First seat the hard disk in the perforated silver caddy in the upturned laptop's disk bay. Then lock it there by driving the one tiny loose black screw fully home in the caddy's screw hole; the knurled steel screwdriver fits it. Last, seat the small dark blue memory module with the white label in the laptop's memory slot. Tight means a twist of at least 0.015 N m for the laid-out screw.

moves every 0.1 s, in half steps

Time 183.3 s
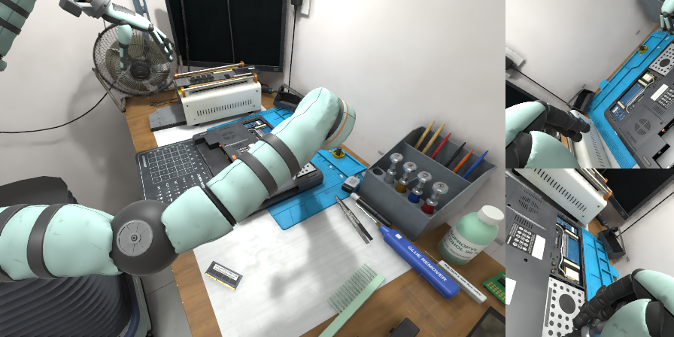C543 R527592357501600506506494600010t511529604i520550604m505554605e468566293 L445549392499600500413500451081t513510603i518411604m503410605e373508436

R496502501
hold
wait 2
R496498501
R496496501
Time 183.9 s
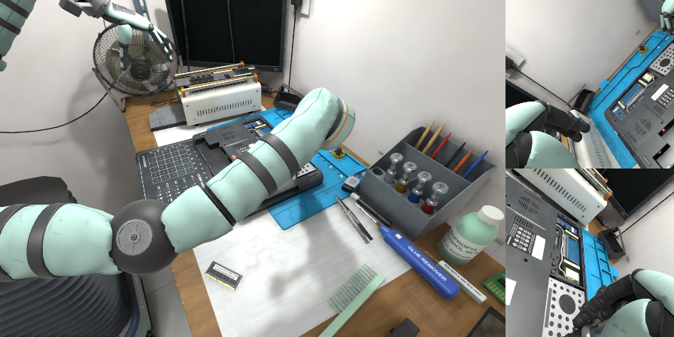C543 R527592357501600506506494600010t511529604i520549604m505554605e468567293 L445549392499600500413500451081t513510603i518411604m503410605e373508436

R496492501
R496490501
R494490503
hold
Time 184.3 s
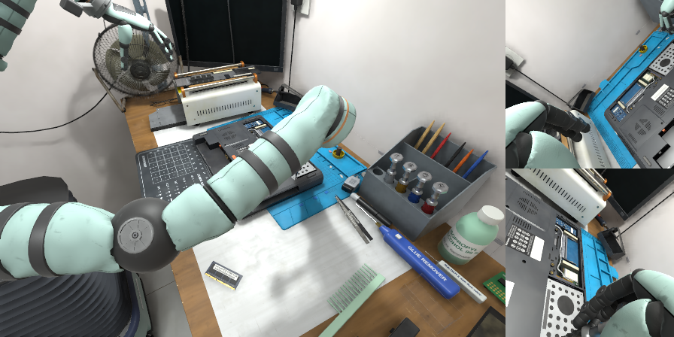C543 R527591357501600506505494600010t511529604i520549604m505554605e468566293 L445549392499600500413500451081t513510603i518411604m503410605e373508436

Rt501511497i500498500m500491496
hold
hold
hold
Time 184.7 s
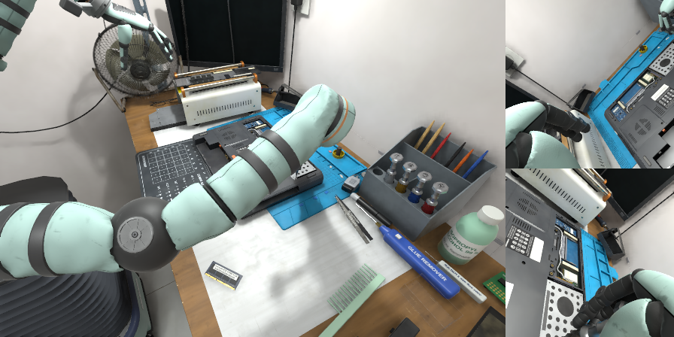C543 R527591358501600506505494600011t512529604i520550605m505554605e468566293 L445549392499600500413500451081t513510603i518411604m503410605e373508436

R496498499502498500500
R497498496
R497498496
R496498499
